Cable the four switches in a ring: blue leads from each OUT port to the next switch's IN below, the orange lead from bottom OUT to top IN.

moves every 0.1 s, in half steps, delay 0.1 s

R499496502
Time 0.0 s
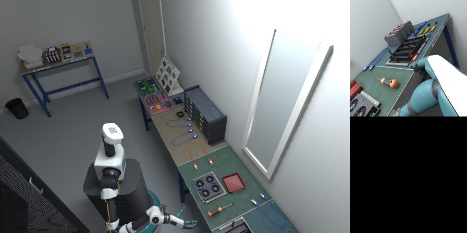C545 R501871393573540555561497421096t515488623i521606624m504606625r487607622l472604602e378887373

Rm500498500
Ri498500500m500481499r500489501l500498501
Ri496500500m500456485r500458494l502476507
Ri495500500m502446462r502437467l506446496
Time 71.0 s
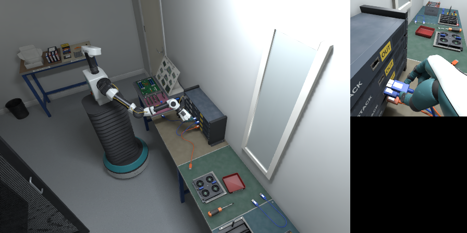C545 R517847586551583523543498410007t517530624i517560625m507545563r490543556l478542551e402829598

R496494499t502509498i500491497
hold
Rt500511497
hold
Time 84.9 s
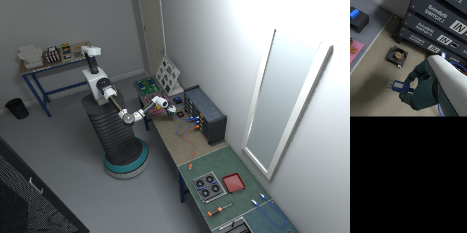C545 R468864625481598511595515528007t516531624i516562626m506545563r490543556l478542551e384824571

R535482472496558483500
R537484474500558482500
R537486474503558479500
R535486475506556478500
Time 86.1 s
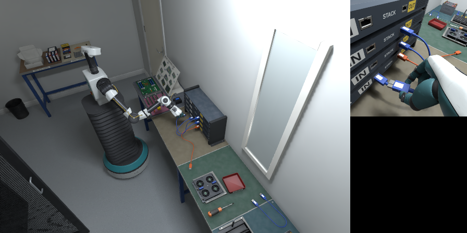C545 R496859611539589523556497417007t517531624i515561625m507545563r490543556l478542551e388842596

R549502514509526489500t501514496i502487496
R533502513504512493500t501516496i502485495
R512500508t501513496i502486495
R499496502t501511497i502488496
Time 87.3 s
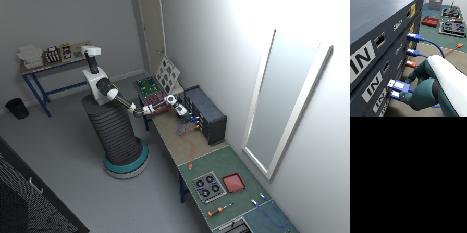C545 R509860615551583520542496409008t517531625i515562625m507545564r490543557l478542551e396842615

Rt502510497i502489497r500500499
Rt503512497i502487496m500500499
Rt503513496i502486495
R500494506t503518494i503481493
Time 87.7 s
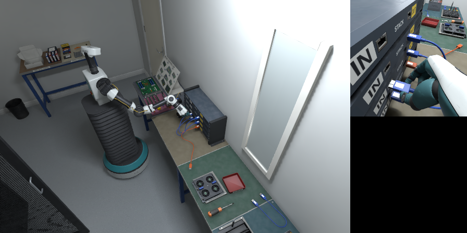C545 R510860615551584520542496409007t515531624i515562625m507545563r490542556l478542551e397842616

R509494511t504528489i505472488m500500501
R517496517t505533486i506468485
R520496520i506467484
R521494524m500500499
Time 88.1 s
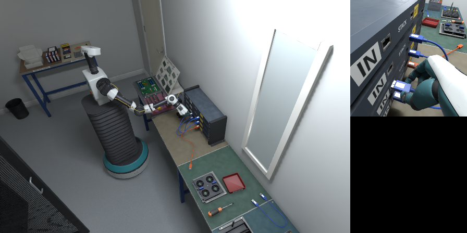C545 R511860616551584519542495409005t514533624i515562625m507545564r490542556l478542551e398841618

R520496523t505532486
R517498520
hold
hold
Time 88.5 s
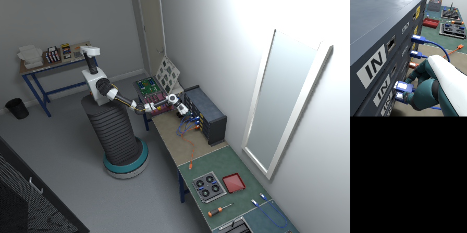C545 R513859617551584519541495409005t509534623i515563626m507545563r490542556l478542551e400839621

hold
hold
R502498510
R499498504
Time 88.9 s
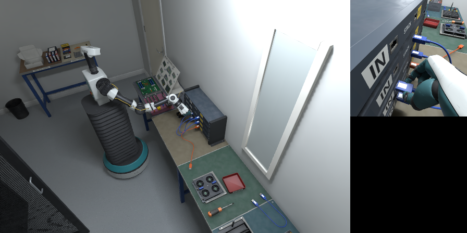C545 R513859617551584519541495409005t510534623i515563626m507545563r490542556l478542551e400839621

R496498502
R493498499
hold
hold
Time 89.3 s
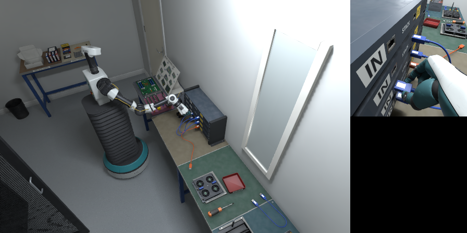C545 R513860617552583520542495409005t512534624i516563626m507545563r490542556l478542551e399840619

Rt504524490i504473489
R496496502500498500500t501508497i501491497
Rt500499500i501501500
Rt500497500i501503500
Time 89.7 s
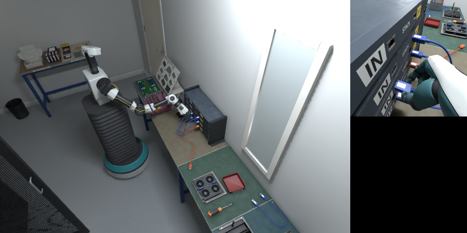C545 R513860617551583520542496410007t512533624i515564626m507545562r490542556l478542551e399840619

Rt500496500i501505500
R496496499t501491500i500508499m500499505r500500503l500499501
Rt502492500i499505499m500498507r500499504l501498505
Rt502495501i499501500m500499509r500500505l500499504
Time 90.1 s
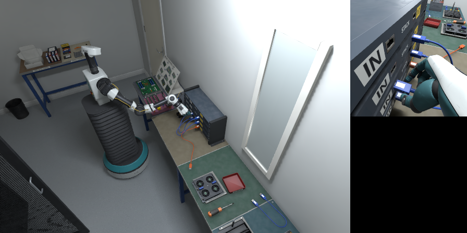C545 R512860617551583520543496410017t513526624i516571625m507544565r490542558l478541552e399840618

Rr500500504l500499502
Rt501500500m500501504r500500503l500500502
hold
Rr500500502
Rl500500502
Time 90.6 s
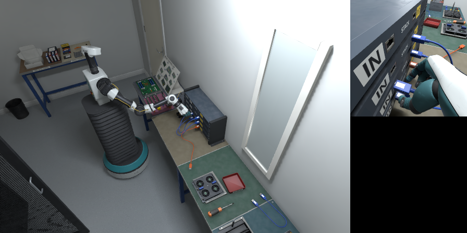C545 R512860617551583520543496410019t515523624i515571626m507544573r490542564l478540557e399840618

Rm499500501r500499501
Rr500499501
Rl501500501
R496496499r500499501
hold
Rl500499501
hold
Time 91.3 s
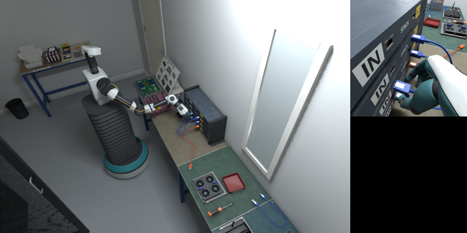C545 R512860616551584520543496410019t515523624i515571626m506544574r490540566l479539560e398841618

hold
R486474498
R470452498500498500500
R455434511498482499500
R447430530494462498500i499501500
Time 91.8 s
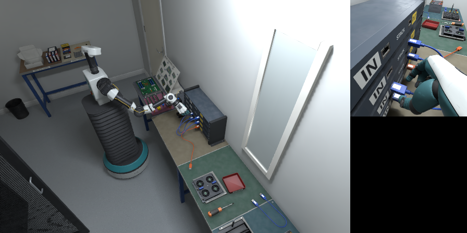C545 R510855616551583520543495410019t515523624i515571626m506544574r490540566l479539560e397841615

R446438546490446499500
R449452551487436502500
R452464554489432509500
R455472554491432513500t500499500
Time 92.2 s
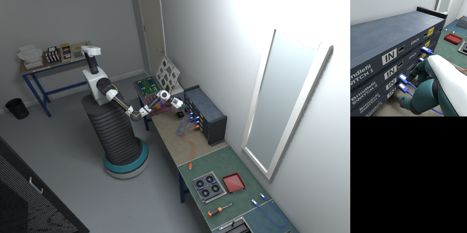C545 R497843626540586533576490435020t515523624i515571626m506544574r490540566l479539560e392842601

R455474557493432517500
R455476557494432516500
R455476557498432514500
R453478557501430511500
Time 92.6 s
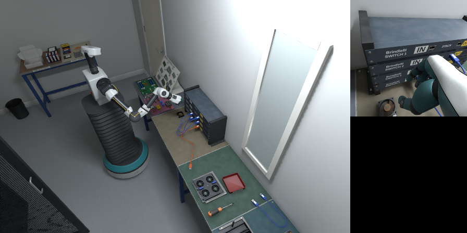C545 R487839638511591540598497479020t515522624i515571626m506544574r490540566l479539560e393835591

R450478560506430508500
R449476561510432506500
R446472564517434502500
R446472564521438500500
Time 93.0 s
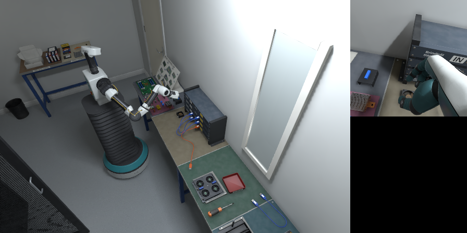C545 R475835651484589543596503529020t515522624i515571626m506544574r490540566l479539560e396829588

R455474554517454499500
R466478542511468496500
R480484525505482497500
R492492509
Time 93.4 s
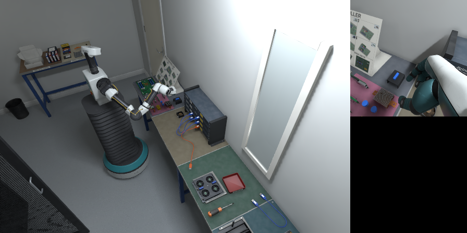C545 R467830661472585545582497557020t515522624i515571626m506544574r490540566l479539560e398827589

hold
hold
hold
hold
hold
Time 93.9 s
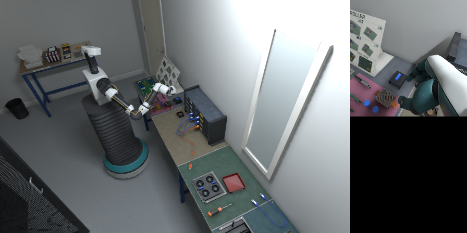C545 R466830661472585545581496558020t515522624i515571626m506544574r490540566l479539560e398828589

R497498503
hold
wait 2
B500499500
B500498500
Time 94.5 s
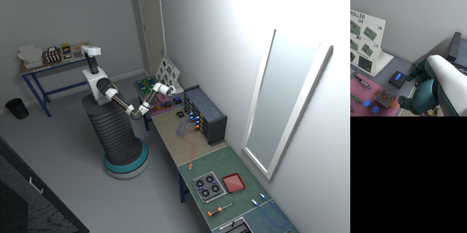C545 R466830661472585545582496558020t515522624i515571626m506544574r490540566l479539560e398828590

B499496500
B499494500
B499492500
B499489500
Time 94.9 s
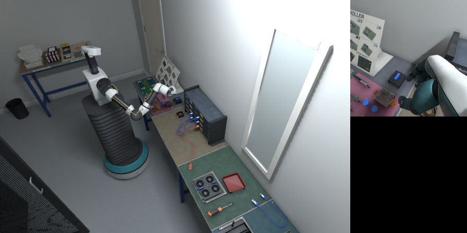C545 R467830660472585545581496558020t515522624i515571626m506544574r490540566l479539560e399828588

R499496502 B499487500
B499486500
B499484500
B498481500
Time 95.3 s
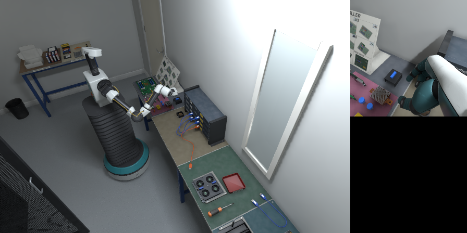C545 R470830654472585545582497558020t515522624i515571626m506544574r490540566l479539560e401828584

B498480500
B498478500
B498476499
B497473499
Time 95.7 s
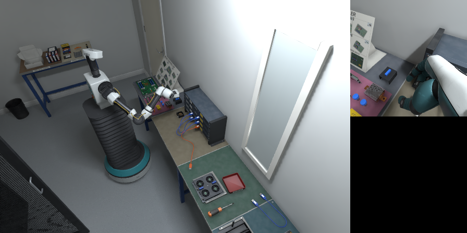C545 R474830646472585545582496558020t515522624i515571626m506544574r490540566l479539560e405828576

B497472500
B497471500
B497469500
B497466500
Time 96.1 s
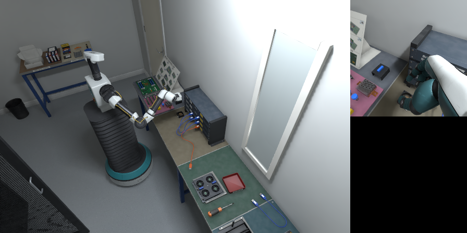C545 R480830635472585545582496558020t515522624i515571626m506544574r490540566l479539560e410828565

B497465500
B497464500
B496462500
B496461499
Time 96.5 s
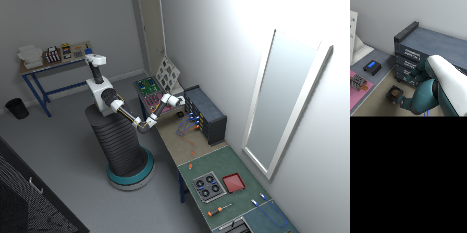C545 R487830621472585545582496558020t515522624i515571626m506544574r490540566l479539560e417828552

B496459499
B496459500
B496457500
B496455500
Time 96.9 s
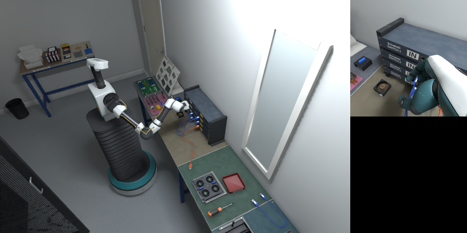C545 R495830605472585545582496558020t515522624i515571626m506544574r490540566l479539560e425828536

B496454500
B496454500
B495452499
B495451499
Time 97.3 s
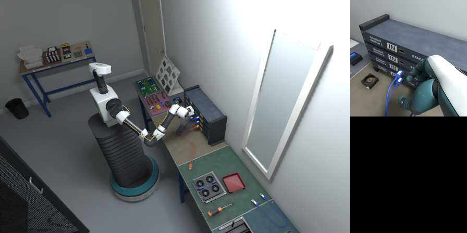C545 R504830588472585545582496558020t515522624i515571626m506544574r490540566l479539560e434828519

B495451500
B496450500
B495449500
B495448500
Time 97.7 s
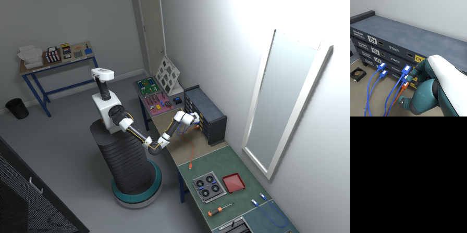C545 R513830568472585545582496557020t515522624i515571626m506544574r490540566l479539560e443828499

B495448500
B495448499
B495447499
B495447500
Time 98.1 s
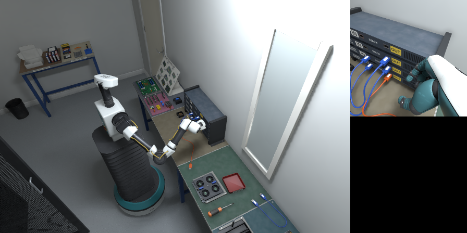C545 R523830548472585545582496557020t515522624i515571626m506544574r490540566l479539560e453828479

B495446500
B495447500
B495447499
B495447500
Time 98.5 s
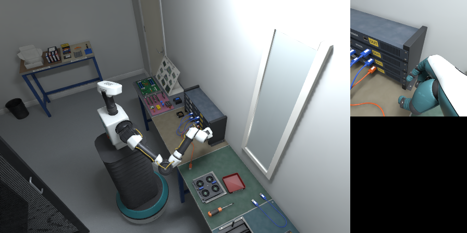C545 R533830529472585545582496557020t515522624i515571626m506544574r490540566l479539560e464828458

B495447500
B495447500
B495447499
B495449499
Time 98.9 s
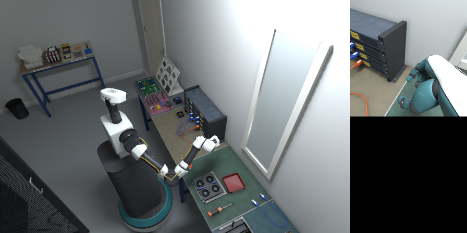C545 R543830509472585545582496557020t515522624i515571626m506544574r490540566l479539560e474828438

B495449500
B495449500
B495450500
B496451500
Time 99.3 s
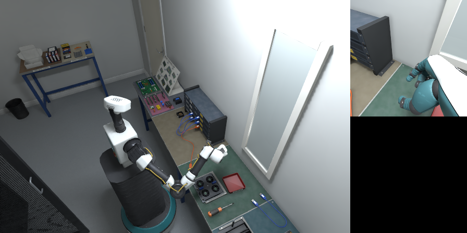C545 R554830486472585545582496557020t515522624i515571626m506544574r490540566l479539560e484828418

B496450500
B495451499
B495453499
B496454500
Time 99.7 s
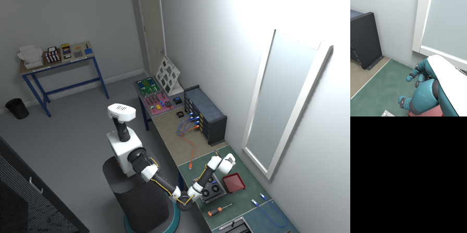C545 R564830467472585545582497557020t515522624i515571626m506544574r490540566l479539560e493828399

B496455500
B496456500
B496458500
B496459500
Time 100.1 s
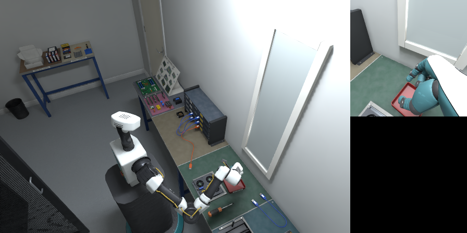C545 R571830452472585545582496557020t515522624i515571626m506544574r490540566l479539560e502828381

B496461499
B496461499
B497463500
B497464500
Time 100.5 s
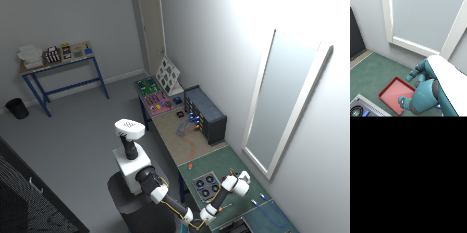C545 R579830434472585545582496557020t515522624i515571626m506544574r490540566l479539560e509828365

B497466500
B497468500
B497470500
B497472500
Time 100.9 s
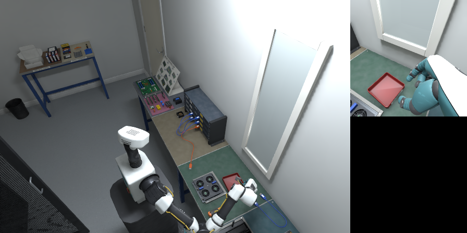C545 R586830421472585545582496557020t515522624i515571626m506544574r490540566l479539560e516828352

B497473500
B498475500
B498477500
B498479499
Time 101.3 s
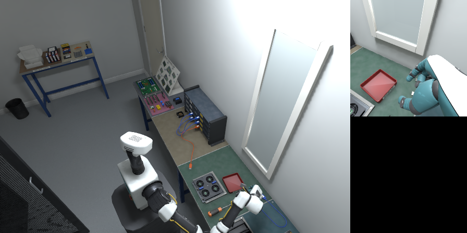C545 R591830411472585545582496557020t515522624i515571626m506544574r490540566l479539560e521828341

B498481500
B498483500
B499485500
B499487500
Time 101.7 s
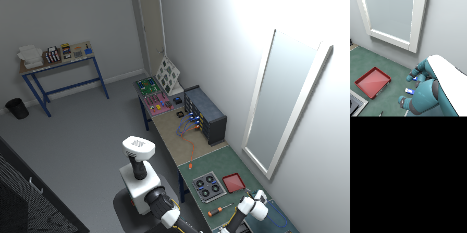C545 R594830404472585545582496557020t515522624i515571626m506544574r490540566l479539560e525828334

B499489500
B499491500
B499493500
B499495500
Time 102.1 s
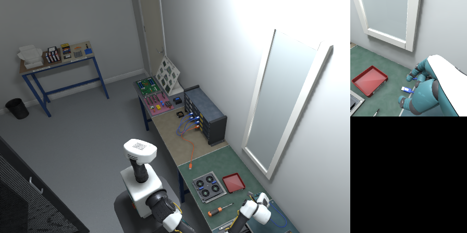C545 R597830399472585545582496557020t515522624i515571626m506544574r490540566l479539560e527828329

hold
hold
hold
hold
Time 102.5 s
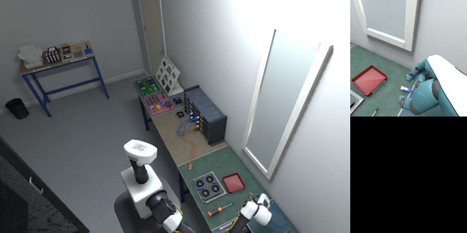C545 R597830398472585545582496557020t515522624i515571626m506544574r490540566l479539560e528828328

hold
hold
R506514505
R519530512
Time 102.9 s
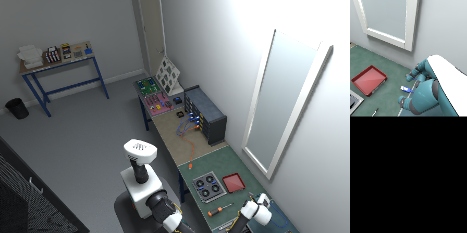C545 R597830398472585545582496557020t515522624i515571626m506544574r490540566l479539560e528828328

R540542524
R554544532
R539546529
R518546519
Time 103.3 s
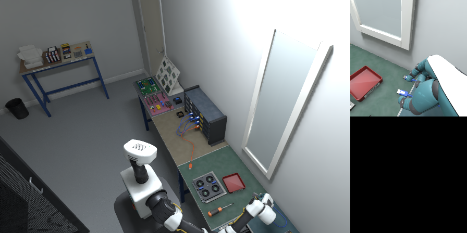C545 R605839403472585546582496557020t515522624i515571626m506544574r490540566l479539560e530833341

R515564510
R522582511
R535592518
R544590523
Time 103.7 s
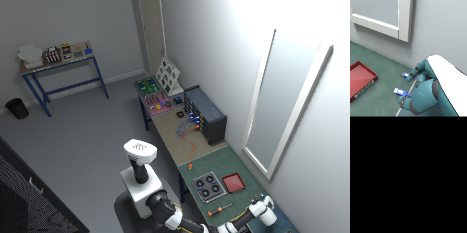C545 R610853406472585545582497557020t515522624i515571626m506544574r490540566l479539560e530837349

R541584523
R532574518
R519556509498502499500
R506536502
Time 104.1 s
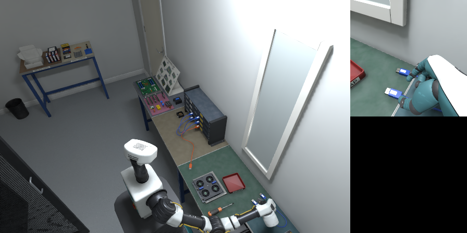C545 R620874410472584545582497557020t515522624i515571626m506544574r490540566l479539560e534835362

R497516500
R496504502
hold
hold
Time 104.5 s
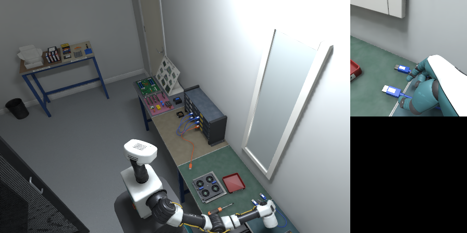C545 R620878410472585545582497557020t515522624i515571626m506544574r490540566l479539560e535834364

R492510509499500502500
R487528518497500503500
R486538522496502505500
R486540522
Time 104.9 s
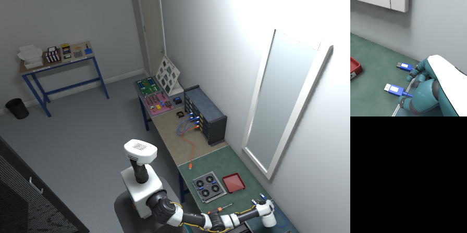C545 R619882413471585544583499556020t515522624i515571626m506544574r490540566l479539560e535834366

R488536514499500502500
R492528506499500502500
R496512502
hold
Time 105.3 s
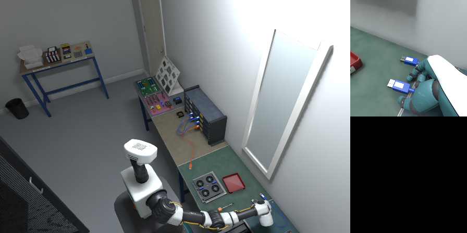C545 R618890415470585544583501556020t515522624i515571625m506544574r490540566l479539560e535834370

Ri500501500
Rt500504500i500495500
hold
Rt500504500
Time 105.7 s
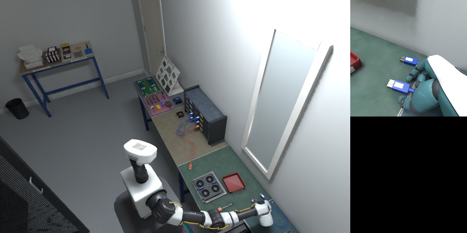C545 R618890415470585544583501556018t515524624i515570626m506544574r490540566l479539560e535833370

Rt500504500i500493499
hold
Rt500504500i500493499
Ri500494500
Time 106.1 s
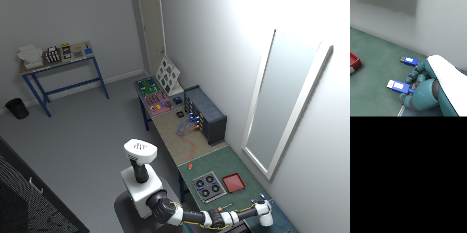C545 R618890415470585544583501556011t515528624i515565625m506544574r490540566l479539560e535833370

Rt500503500i500496500
Rt499500500i500499500
Rt500506499i501493498m500500499r500500499l500500499
Rt501513496i502487495m500500497r500500497l501500497
Rt501517495i502484494
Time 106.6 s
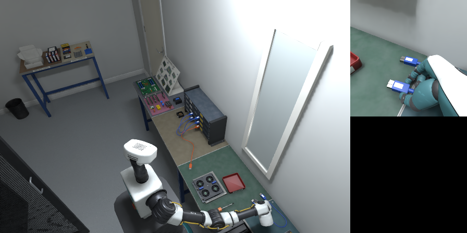C545 R618890415470585544583501556009t515529624i516563626m506544574r490540566l479539560e535833370

Rm500500497r500500497l501501497
Rt501517495i503485495m500500497r500500497l501501497
Rm500500497r500500497
Rm500500497r500500497l500500498
